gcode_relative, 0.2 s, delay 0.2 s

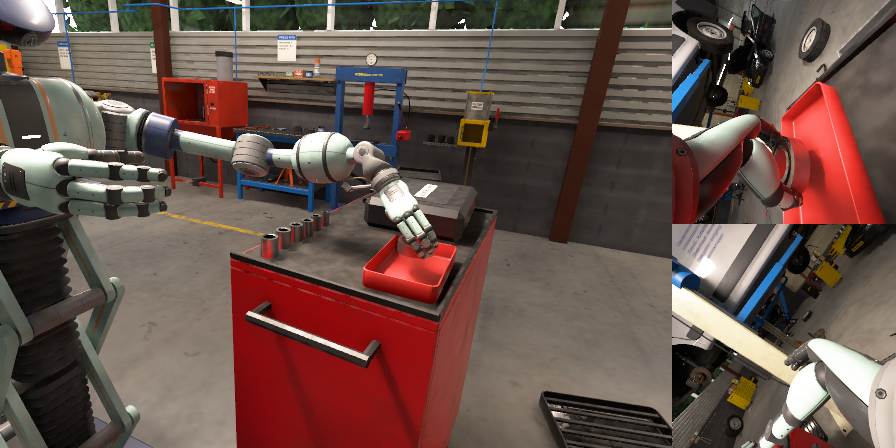R 574 -137 1249, 52 86 -3, 85 -52 -5, 96, tips 15 -12 123, 21 106 124, 4 106 125, -13 107 122. L 819 323 1050, 52 25 -82, -47 88 -3, 70, tips 15 -8 125, 22 -94 125, 4 -93 125, -13 -88 121. Camera 952 -461 1343, -36 88 -32, 92 40 6

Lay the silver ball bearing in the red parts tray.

T2 G91 G1 X-1.9 Y-6.7 Z-9.8 A0.0 B0.0 C0.0 S55.3
